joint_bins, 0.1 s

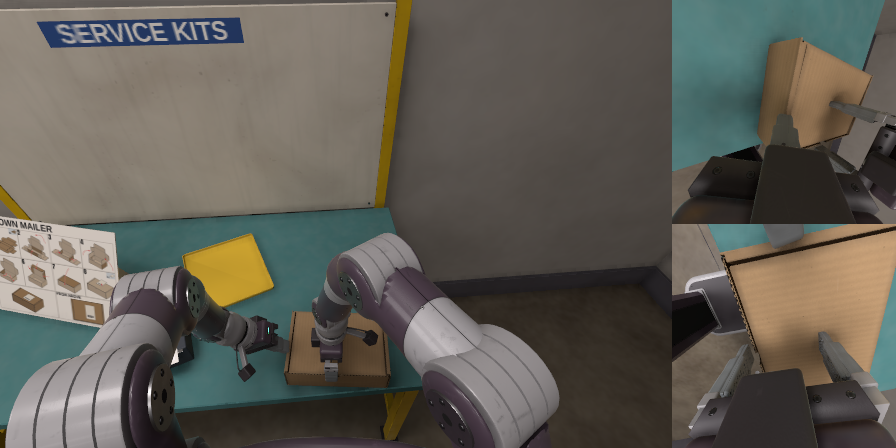R joints -33 36 44 81 -1 19 -56, 376 18 90, 1 0 -100, 100 0 1, 94. L joints 14 17 85 61 70 38 -76, 397 142 91, 17 -55 -81, 0 -83 56, 0. Torso joints 794. Base. Camera 21 2 894, 72 1 -70, 2 -100 0

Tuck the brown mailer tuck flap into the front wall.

128 128 128 128 128 128 128 255 128 128 128 128 128 128 128 0 128 128 128 128
